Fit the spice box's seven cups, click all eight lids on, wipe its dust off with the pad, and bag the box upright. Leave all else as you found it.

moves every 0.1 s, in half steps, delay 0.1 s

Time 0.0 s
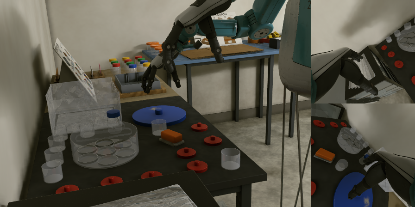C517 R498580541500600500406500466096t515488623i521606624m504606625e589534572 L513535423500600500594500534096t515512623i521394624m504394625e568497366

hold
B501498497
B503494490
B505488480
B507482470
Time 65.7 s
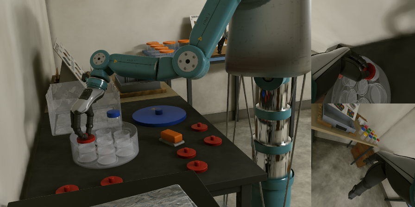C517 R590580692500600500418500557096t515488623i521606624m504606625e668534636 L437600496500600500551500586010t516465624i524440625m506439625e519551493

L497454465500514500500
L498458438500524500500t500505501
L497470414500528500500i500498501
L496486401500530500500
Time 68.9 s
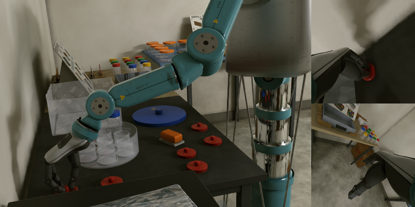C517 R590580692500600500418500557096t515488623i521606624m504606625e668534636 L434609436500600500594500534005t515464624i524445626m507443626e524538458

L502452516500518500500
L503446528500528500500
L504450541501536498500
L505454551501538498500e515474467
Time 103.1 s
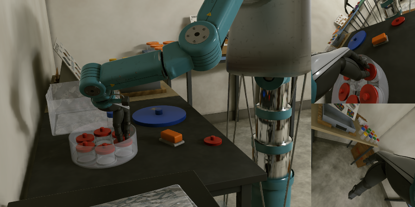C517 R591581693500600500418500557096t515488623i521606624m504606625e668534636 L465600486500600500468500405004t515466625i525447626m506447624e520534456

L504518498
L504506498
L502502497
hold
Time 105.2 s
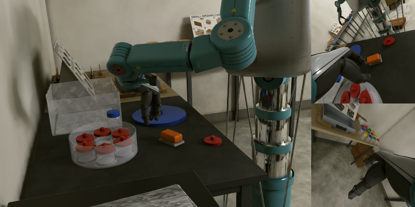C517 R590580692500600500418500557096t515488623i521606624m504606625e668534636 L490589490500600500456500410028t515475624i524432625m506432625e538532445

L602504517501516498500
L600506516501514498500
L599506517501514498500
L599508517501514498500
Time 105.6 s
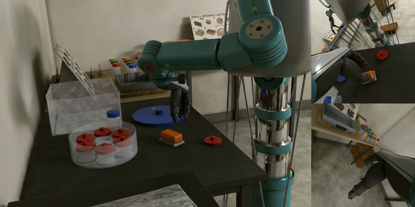C517 R590580692500600500418500557096t515488623i521606624m504606625e668534636 L511590493499600500446499416028t515475624i524432625m506432625e554531442

L596514518501514498500
L584522515500514500500
L564530511500512500500
L539534507
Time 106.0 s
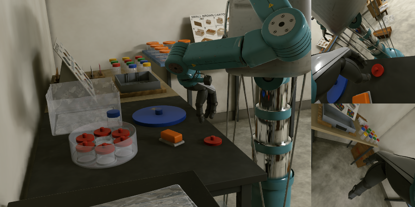C517 R590580692500600500418500557096t515488623i521606624m504606625e668534636 L530594497499600500438499422028t515475624i524432625m506432625e567528441

L517530504501504498500
L504518501
hold
hold
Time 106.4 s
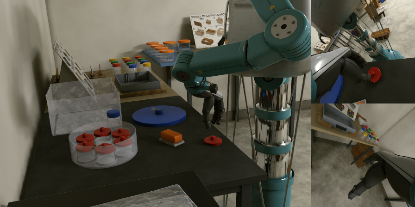C517 R590580692500600500418500557096t515488623i521606624m504606625e668534636 L534599497500600500436500423028t515475624i524432625m506432625e569529442

hold
L498532499t500495500i500505500m500505500
L498560499e498526521
L500556500t500495500i500505500m500505500
L500536500t500496500i500506500m500505500
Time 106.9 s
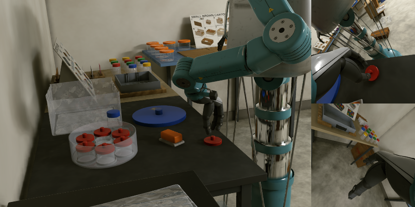C517 R590580692500600500418500557096t515488623i521606624m504606625e668534636 L533607497500600500436501423019t515471624i524436625m506436625e569533445

L500518500t500496500i500505500m500505500
L500506500t500496500i500506500m500505500
Lt500495500i500506500m500505500
Lt500494500i500503500m500505500
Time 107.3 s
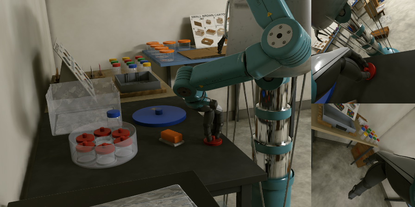C517 R590580692500600500418500557096t515488623i521606624m504606625e668534636 L533610497500600500436500423012t515468625i524441626m506442626e569533446

Lt500494500i499500500m500499500
Lt500497499i499503499m500501499
Lt500494497i499506498m500503498
L501502498t501492496i499508497m500506497
L499484497t501491497i499506498
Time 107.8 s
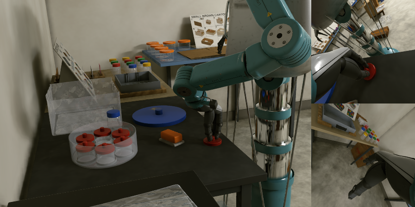C517 R590580692500600500418500557096t515488623i521606624m504606625e668534636 L533610497500600500436500423006t515465624i524444626m507444625e569533446

L494462498500498500500m499504498
L472448498500488500500
L446444495500476500500
L421452493500470500500
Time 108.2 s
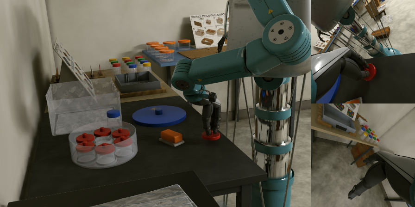C517 R590580692500600500418500557096t515488623i521606624m504606625e668534636 L531603497500600500439500421005t515465624i524444626m506444625e568531444

L405464492500466500500e462518506
L397472492500466500500t501493498m500503499
L397474492500466500500m500502500
L397476492500466500500t501494499
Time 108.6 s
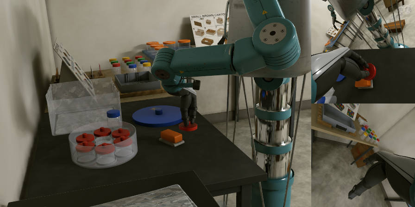C517 R590580692500600500418500557096t515488623i521606624m504606625e668534636 L512595495500600500459500409005t515464624i524444626m506445625e561534445

L396476491499466502500
L396478491499466502500
L396480491500466500500
L396484491500466500500
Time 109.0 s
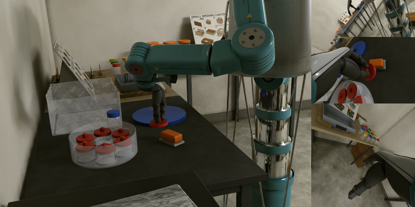C517 R590580692500600500418500557096t515488623i521606624m504606625e668534636 L490589493500600500483500401005t515465625i524444626m506445625e548536447

L396486491499466502500
L395490493499466502500t501492497m500503498
L397494492499466502500t501491497
L407502491499470502500i498506498
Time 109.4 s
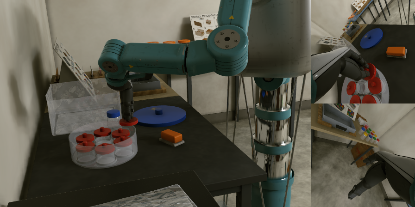C517 R590580692500600500418500557096t515488623i521606624m504606625e668534636 L465586491501600500511500401005t515465624i524444626m506445625e530536452

L422512494499474502500
L450522496499482502500
L478528497501490503500i499506498
L494520498
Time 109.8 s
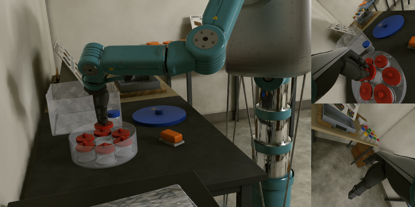C517 R590580692500600500418500557096t515488623i521606624m504606625e668534636 L450589490501600500528500404005t515464624i524444626m506445625e523536456

hold
L502500501500500500500
L502500501
L500502500
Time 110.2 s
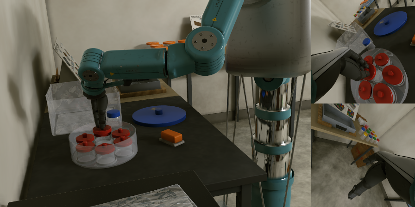C517 R590580692500600500418500557096t515488623i521606624m504606625e668534636 L450591490500600500529500404005t515464624i524444626m506445625e524537457

L500514500
L500528500
L500536500
L499534502
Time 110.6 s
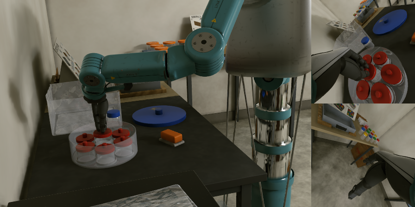C517 R590580692500600500418500557096t515488623i521606624m504606625e668534636 L450596490500600500529500404005t515464624i524444626m506445625e523538458

L501528503
L500522500
L501520498
L501526498
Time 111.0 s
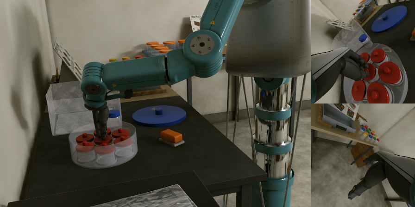C517 R590580692500600500418500557096t515488623i521606624m504606625e668534636 L450600490499600501529501404005t515464624i524445625m506445625e523539460

L501530498498500499500
L503532499
L504534498
L504530498
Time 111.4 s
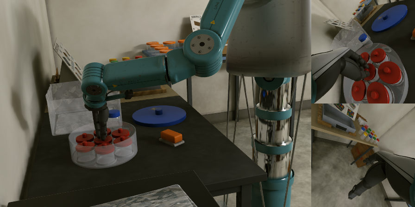C517 R591581693500600500418500557096t515488623i521606624m504606625e668534636 L450600491499600500529501404005t515465624i524445625m506445624e522539461

L504518498
L504504498
L502502497
hold
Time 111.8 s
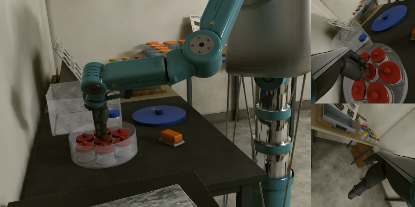C517 R590580692500600500418500557096t515488623i521606624m504606625e668535636 L450600491500600500529500404005t515465624i524445625m506445625e523539460

hold
hold
L501502498t501493498i499504499
L503500499t500498500i500501500m500501500
Lt500501500i500499500m500499500
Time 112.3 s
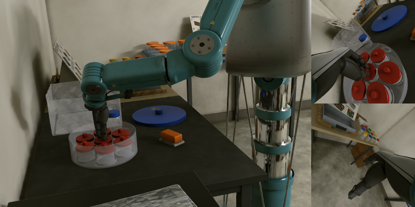C517 R590580692500600500418500557096t515488623i521606624m504606625e668534636 L450600490500600500529500404005t515465624i524445626m506445625e523539460

Lt500501500i500498500
Lt500502500i500498500m500498500
L500496500t500502500i500497500m500497500
L501480503500498500500t500506500i500492500m500493500
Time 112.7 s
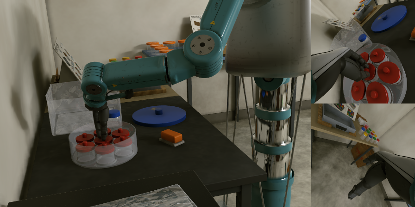C517 R590580692500600500418500557096t515488623i521606624m504606625e668534636 L450600490500600500529500404010t515467624i524442626m506443625e523539460

L503462507500496500500t500511500i500487500m500488500
L516450527500492500500t500515500i500484500m500484501
L531450551500486500500i499487500m500486501
L543462572500482500500e546520499
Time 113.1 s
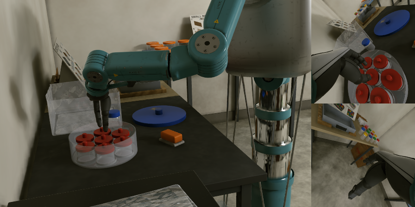C517 R590580692500600500418500557096t515488623i521606624m504606625e668534636 L454590496500600500534500406039t515481625i524426626m506427626e528539456

L550478584500482500500
L553490590501480498500
L555494591501480498500t501501500
L556496592502480501500e541536536
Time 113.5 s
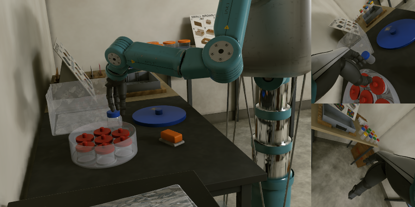C517 R590580692500600500418500557096t515488623i521606624m504606625e668534636 L465587514500600499548499412045t515483624i523423626m506423626e537545460

L556500592502480501500e540538545
L555502591501480498500e537538553
L553502590501482498500e537536560
L553504590500482500500
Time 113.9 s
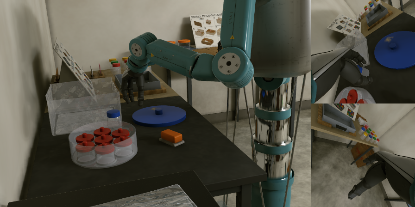C517 R590580692500600500418500557096t515488623i521606624m504606625e668534636 L475587532500600500559500419045t515484624i523423626m506423626e543551467

L555508591500480500500
L556512590500480500500
L552514587500480500500e528518555
L546524576500482500500e509508530
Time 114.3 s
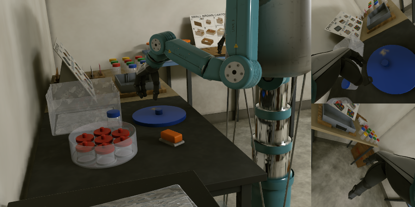C517 R590580692500600500418500557096t515488623i521606624m504606625e668534636 L487589551501600500570500428045t515484624i523423626m506423626e552558483

L535534559500486500500e498504513
L522536536500490500500e494500501
L509532516e498500496
L502522501e502500497
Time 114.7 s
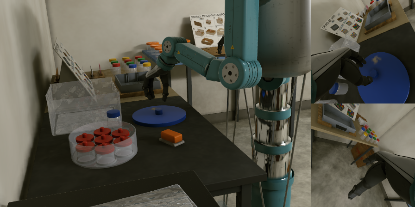C517 R590580692500600500418500557096t515488623i521606624m504606625e668534636 L493595562500600500576499436045t515484624i523423626m506423626e552559487

L501508498500500500500e502500497
hold
hold
L500532500t500497500i500503500m501504500
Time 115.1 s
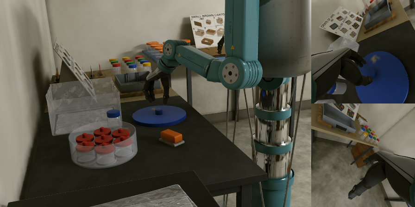C517 R590580692500600500418500557096t515488623i521606624m504606625e668534636 L494597562500600500577500436045t515484624i523423626m506423626e552559487

L499560502t500495500i500505500m501506500e500498493
L500558500t500495500i500506500e496498492
L498538499t500495500i500506500m500506500e499500494
L500518500t500496500i500506500m500506500e501500498
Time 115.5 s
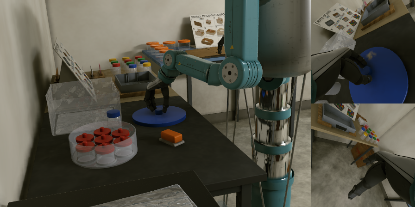C517 R590580692500600500418500557096t515488623i521606624m504606625e668534636 L493608562500600500576500436034t515479624i523429626m507429626e552558486

L502506501t500496500i500506500m500506500e501500498
Lt500496500i500506500m500506500
Lt500495500i500506500m500506500
Lt500495500i500506500m500506500
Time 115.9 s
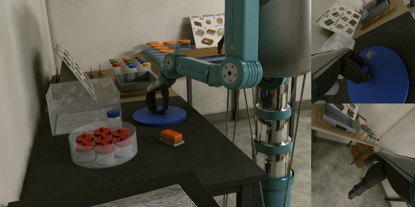C517 R590580692500600500418500557096t515488623i521606624m504606625e668534636 L493608562500600500576500436025t516475625i524435626m507435626e552558486

Lt499500500i500502500m500504500
Lt500491498i500504498m499504498
Lt501483495i499507497m499506496
Lt502477493i499509497m499508496
L498498499
L499480494i498510497m500509496
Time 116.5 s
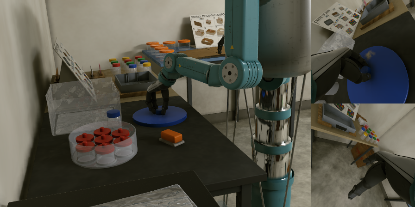C517 R590580692500600500418500557096t515488623i521606624m504606625e668534636 L494608562500600500576500436020t515473624i524438625m506438625e552558486

L499458487502502501500i498511497m500510496
L499442466502508501500
L496436440500516500500
L490438417498518499500
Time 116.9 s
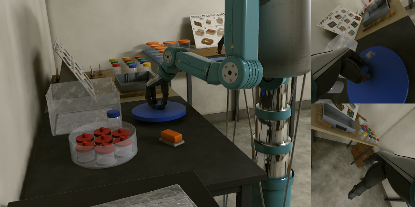C517 R590580692500600500418500557096t515488623i521606624m504606625e668534636 L493601559500600500575500434020t515473624i524438626m507438625e551557481

L486444405498520499500
L481452401500520500500
L474458401500520500500
L464468402500520500500
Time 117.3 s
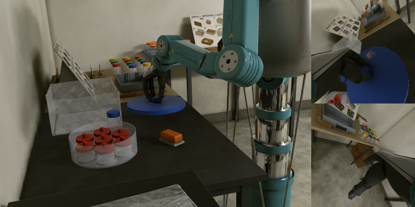C517 R590580692500600500418500557096t515488623i521606624m504606625e668534636 L490588537500600500563500423020t515473624i524438626m507438625e543542454

L455480401500518500500
L446490404499518497500e470414437
L439494407499520497500e466422454
L430496413500520500500
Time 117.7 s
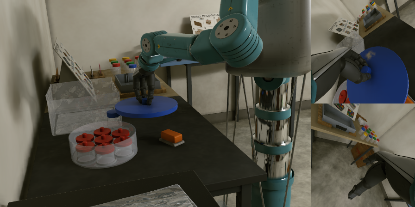C517 R590580692500600500418500557096t515488623i521606624m504606625e668534636 L480584516500600500551500414020t515473624i524438626m507438625e536524440

L424498419500518500500
L417498426500518500500
L415500432500518500500
L420508443499518502500
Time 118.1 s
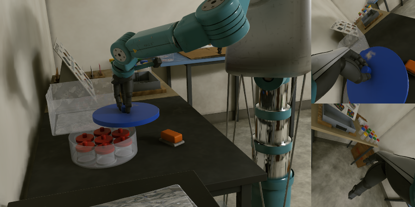C517 R590580692500600500418500557096t515488623i521606624m504606625e668534636 L463583499500600500539500408020t515473624i524438626m507438625e526516439

L429518455499516502500
L453526474499512502500
L479528488
L495520497498502499500
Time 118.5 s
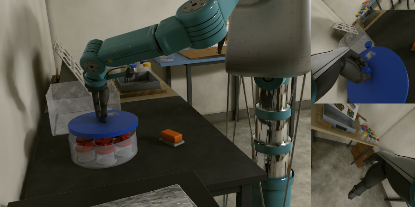C517 R590580692500600500418500557096t515488623i521606624m504606625e668534636 L450588491500600500529500404020t515473624i524438626m507438625e519520445

hold
hold
hold
L499510502
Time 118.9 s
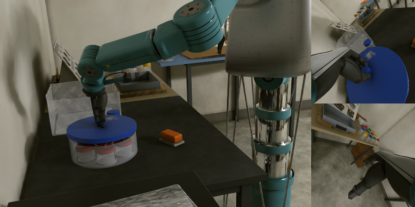C517 R590580692500600500418500557096t515488623i521606624m504606625e668534636 L450589491500600500529500404020t515473624i524438626m507438625e518520446

L499518504
L499522504
L499520502
L500520500
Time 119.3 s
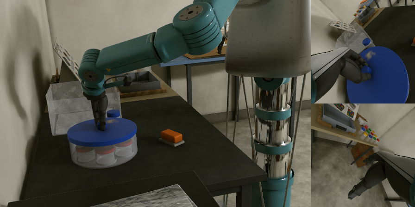C517 R590580692500600500418500557096t515488623i521606624m504606625e668534636 L450593491500600500529500404020t515473624i524438626m507438625e518523448

L500518500
L503522499
L503528499t503479494i498510496m499508497
L503532499t502479494i498509497m499509496
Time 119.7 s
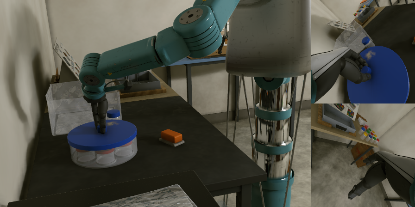C517 R591580692500600500418500557096t515488623i521606624m504606625e668534636 L450594491500600500529500404020t515474624i524439625m507439625e518524449

L501534498
L502536497
L502532497
L504520498
